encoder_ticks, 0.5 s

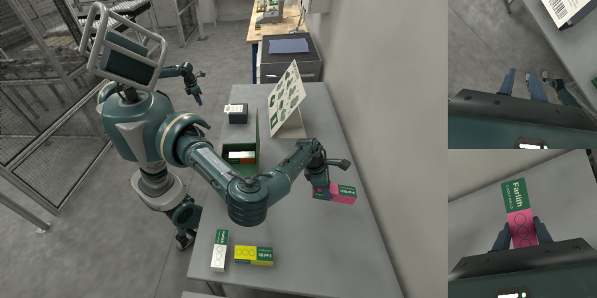R joints 62 111 -76 113 66 -67 77, 304 -617 1038, 19 -42 -89, -90 -43 1, 44. L joints 80 52 -79 113 79 -89 40, 451 203 1040, 15 -3 -99, -35 -94 -2, 30. Torso joints 478. Base. Camera -218 -688 1701, 48 53 -69, 66 -74 -11
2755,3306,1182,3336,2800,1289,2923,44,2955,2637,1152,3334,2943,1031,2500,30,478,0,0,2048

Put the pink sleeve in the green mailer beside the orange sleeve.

2755,3309,1181,3339,2799,1289,2925,36,2955,2637,1152,3335,2943,1031,2501,30,478,-18,31,1943
